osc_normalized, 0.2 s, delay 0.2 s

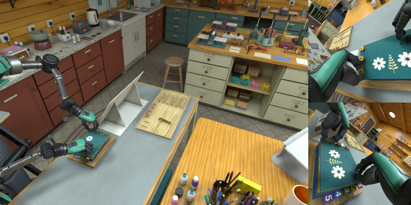R 517 75 81, 32 28 -91, 66 62 42, 2, tips 15 39 124, 23 56 126, 6 56 126, -10 40 66, -21 39 60. L 469 234 81, 1 2 -100, -98 -21 -1, 13, tips 16 -31 124, 24 -57 125, 6 -60 125, -10 -42 56, -22 -41 51. Base. Camera 988 -568 977, -12 78 -61, 99 17 1

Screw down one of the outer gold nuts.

[0.000, 0.000, 0.000, 0.000, 0.000, 0.000, 0.67, 0.000, 0.000, 0.000, 0.000, 0.000, 0.000, 0.000, 0.000, 0.000, 0.000, 0.000, 0.000, 0.000, 0.000, 0.000, -0.001, -0.002, -0.001, -0.003, 0.010, -0.392, 1.00, 0.000, 0.000, 0.000, 0.000, 0.000, 0.000, 0.000, 0.000, 0.000, 0.000, 0.000, 0.000, 0.000, 0.000, 0.000, 0.000, 0.000, 0.000]
